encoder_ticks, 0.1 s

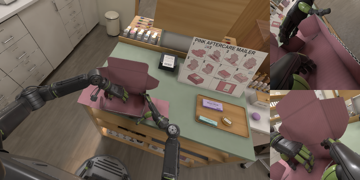R joints 7 24 -6 95 96 -56 -7, 461 -110 917, -10 92 -39, 95 21 23, 96, tips 15 -36 107, 21 129 107, 4 130 108, -9 132 103, -31 125 83. L joints 53 25 -61 86 71 -64 -34, 496 22 868, 7 3 -100, -17 99 2, 73, tips 15 -3 124, 21 -91 125, 4 -91 125, -13 -91 122, -28 -93 108. Torso joints 455. Base. Camera 146 -167 1580, 54 13 -83, 32 -95 5
2131,2322,1976,3125,3144,1416,1970,96,15,-36,107,21,129,107,4,130,108,-9,132,103,-31,125,83,2648,2328,1350,3023,2857,1320,1660,73,15,-3,124,21,-91,125,4,-91,125,-13,-91,122,-28,-93,108,455,0,0,2048

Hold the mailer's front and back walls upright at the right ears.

2141,2323,1972,3104,3147,1405,1981,96,15,-24,116,21,118,117,4,118,119,-13,118,115,-28,115,95,2649,2321,1340,3013,2847,1314,1664,76,15,-3,124,21,-96,125,4,-91,125,-12,-91,122,-28,-93,108,455,0,0,2048
